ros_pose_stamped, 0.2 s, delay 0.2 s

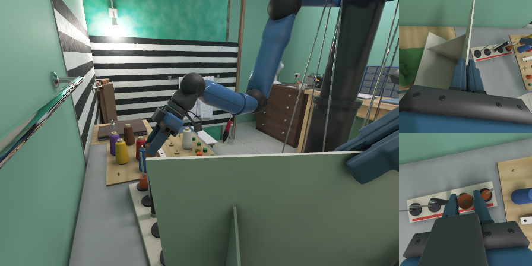R 630 -336 187, 56 -26 -79, -41 -91 1, 32. L 710 133 353, 41 -60 -69, -70 -69 18, 7. Base. Camera 937 132 443, -70 -62 -36, -67 74 2
right_pose: {position: {x: 0.6298, y: -0.3360, z: 0.1870}, orientation: {x: 0.926, y: -0.197, z: 0.315, w: 0.071}}
right_gripper: {position: 0.0317}
left_pose: {position: {x: 0.7105, y: 0.1329, z: 0.3530}, orientation: {x: 0.860, y: -0.322, z: 0.324, w: 0.228}}
left_gripper: {position: 0.0070}
base: {forward: 0.0000, left: 0.0000, turn_left: 0.000}

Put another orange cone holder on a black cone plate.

right_pose: {position: {x: 0.6535, y: -0.3238, z: 0.1839}, orientation: {x: 0.925, y: -0.196, z: 0.317, w: 0.069}}
right_gripper: {position: 0.0000}
left_pose: {position: {x: 0.7097, y: 0.1327, z: 0.3542}, orientation: {x: 0.860, y: -0.322, z: 0.324, w: 0.228}}
left_gripper: {position: 0.0000}
